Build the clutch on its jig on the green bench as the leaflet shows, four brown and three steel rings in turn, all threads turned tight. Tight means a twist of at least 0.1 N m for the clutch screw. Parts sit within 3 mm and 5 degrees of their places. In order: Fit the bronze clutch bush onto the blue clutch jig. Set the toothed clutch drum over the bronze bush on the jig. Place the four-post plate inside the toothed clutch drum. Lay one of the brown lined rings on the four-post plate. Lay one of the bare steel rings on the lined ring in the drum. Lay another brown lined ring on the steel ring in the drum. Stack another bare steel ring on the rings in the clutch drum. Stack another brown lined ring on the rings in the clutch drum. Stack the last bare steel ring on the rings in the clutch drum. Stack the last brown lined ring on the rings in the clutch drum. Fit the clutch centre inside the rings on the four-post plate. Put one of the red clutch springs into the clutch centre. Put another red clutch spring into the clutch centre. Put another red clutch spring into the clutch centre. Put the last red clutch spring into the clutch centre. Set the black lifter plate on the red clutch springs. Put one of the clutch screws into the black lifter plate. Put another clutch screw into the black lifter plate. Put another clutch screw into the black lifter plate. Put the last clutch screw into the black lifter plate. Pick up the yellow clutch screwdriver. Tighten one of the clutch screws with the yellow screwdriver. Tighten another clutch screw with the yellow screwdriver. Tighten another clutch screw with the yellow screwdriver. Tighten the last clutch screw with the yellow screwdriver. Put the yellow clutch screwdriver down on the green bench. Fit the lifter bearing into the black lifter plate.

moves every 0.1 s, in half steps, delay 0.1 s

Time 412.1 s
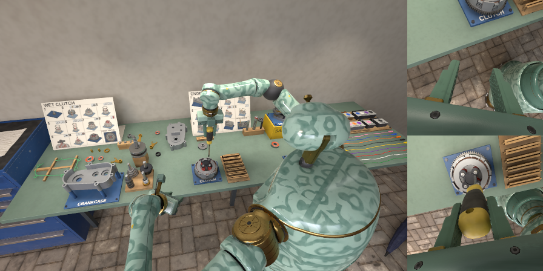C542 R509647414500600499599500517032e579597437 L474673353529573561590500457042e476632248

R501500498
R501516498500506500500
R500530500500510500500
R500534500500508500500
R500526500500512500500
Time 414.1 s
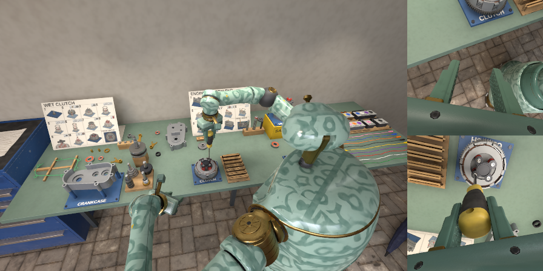C542 R509654415500600501412500453032e577609442 L474673353529573561590500457042e476632248

R503504500499626502500
R503504500499624502500
R503504500499624502500
R503504497500626500500e492530501
R503504497500626500500
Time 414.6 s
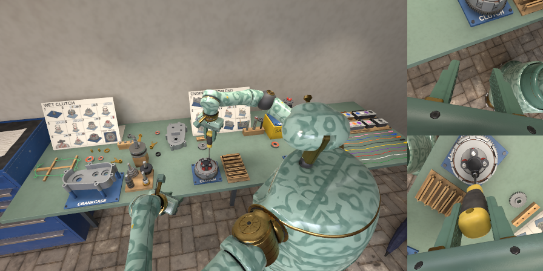C542 R510654415500600501419500558032e576614442 L475673353529573561590500457042e476632248

R501504498499624502500
R501502498499616502500
R501494498499576502500
R501486498500522500500
R502484501500456500500
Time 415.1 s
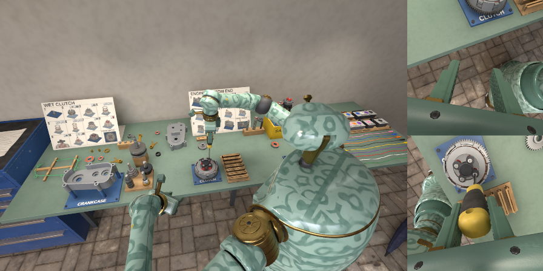C542 R510653415501600500503500600032e574619442 L474673353529573561590500457042e476632248

R502488501501406498500
R500492503501380498500
R500494503501376498500
R500494500500376500500e504478498
R500492500498376499500
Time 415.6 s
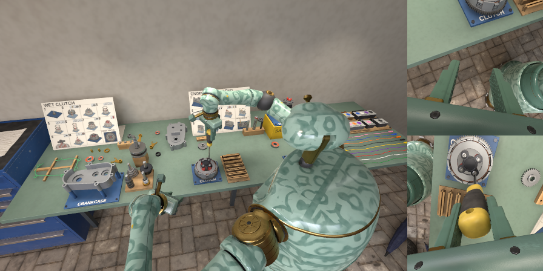C542 R510651415501600501433500574032e575613442 L474673353529573561590500457042e476632248

R499494502501376498500
R499494502501376498500
R500494500501376498500
R498494499500376500500
R497494500500374500500e504488498
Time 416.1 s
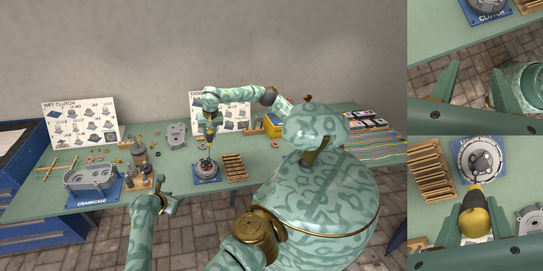C542 R509650415500600501404501473032e577607441 L474673353529573561590500457042e476632248

R498494499501374498500
R500494497501376498500
R500494497500374500500
R500494497500374500500
R501494498501376498500
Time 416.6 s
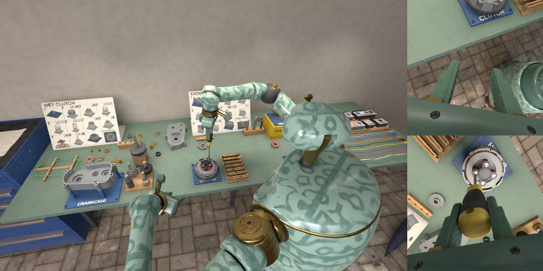C542 R509649415499600500483500401032e578603440 L474673353529573561590500457042e476631248

R501494498501376498500
R501494496501374498500e501492496
R501494496501374498500
R503496497501374498500
R504494498501376498500
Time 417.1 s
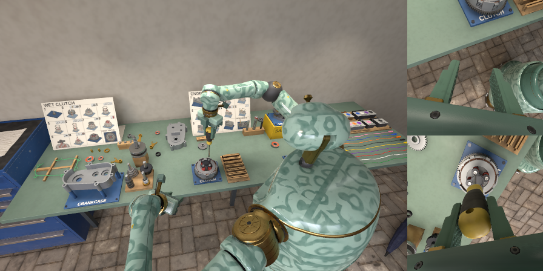C542 R509648414499600500582500442032e578599438 L474673353529573561590500457042e476632248

R504494498501382498500
R503496500498424499500
R500498500498470499500
hold
hold
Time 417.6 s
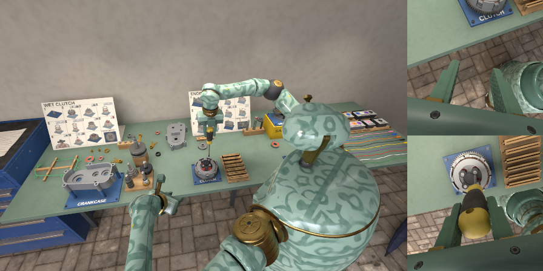C542 R509647414500600499599500517032e579597437 L474673353529573561590500457042e476632248

R501514498500508500500
R501530498500514500500
R500534500500512500500
R500526500500514500500
R500514500499550502500
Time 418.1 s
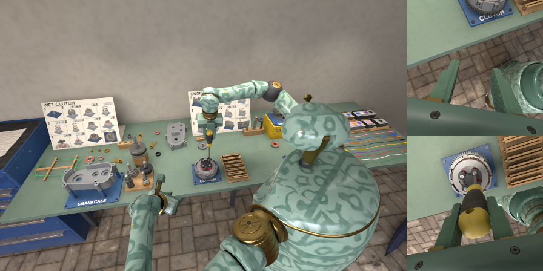C542 R509652414501600499599500510032e578600438 L474673353529573561590500457042e476632248

R500504500500594503500
R499502502500618503500
R499502502499622502500e501518508
R500502503499622502500
R500502503499624502500
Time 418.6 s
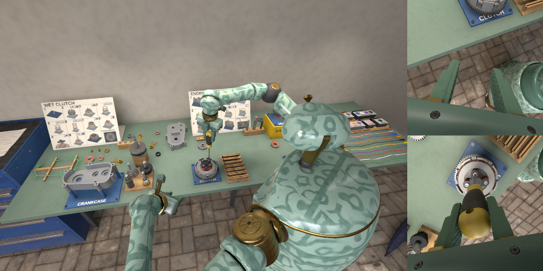C542 R509654414499600499578500437032e578603440 L475673353529573561590500457042e476632248

R500502503499624502500
R500502503499624502500
R502502501500624503500
R503502503500624503500e496520507
R503502503499624502500
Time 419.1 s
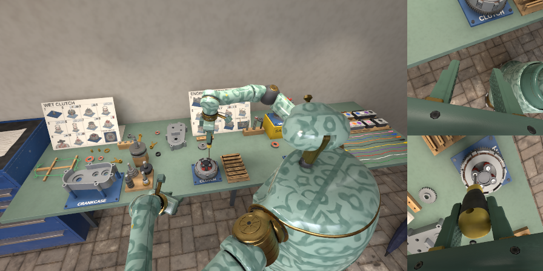C542 R509654415499600501479500402032e578606441 L475673353529573561590500457042e476632248

R503502503499624502500
R502502501499622502500
R503502500500624503500
R503502500499622502500
R503502500499624502500
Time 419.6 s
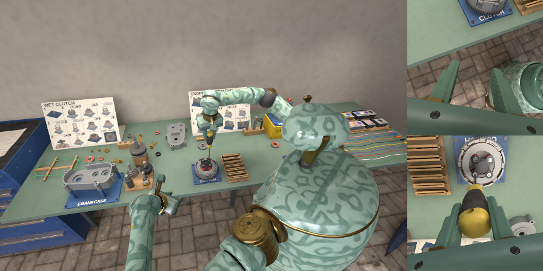C542 R509654415500600502403500474032e577610442 L475673353529573561590500457042e476632248

R503504500499624502500e495526503
R504504498500624500500
R503504497499624502500
R501504498499624502500
R501504498499622502500e492532501
